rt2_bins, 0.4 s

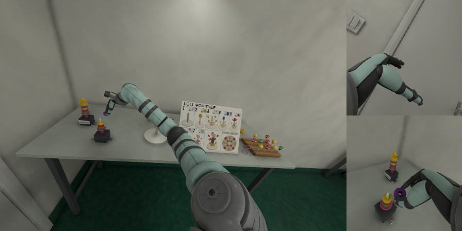R 692 -372 178, 23 43 -87, 88 -47 0, 14, tips 13 20 104, 13 57 105, 6 38 52. L 258 485 300, 88 -48 0, -44 -80 -41, 81, tips 13 10 103, 18 -89 104, 3 -89 105. Base. Head -58 23. Camera 158 -79 517, 40 -78 -48, -83 -53 18

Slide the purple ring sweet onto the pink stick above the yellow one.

0 129 127 121 128 128 128 255 128 128 128 128 128 128 128 128 128 128 128 128 128 128 128 0 128 128 128 128 128 128 128 128 128 128 128 128 128 128
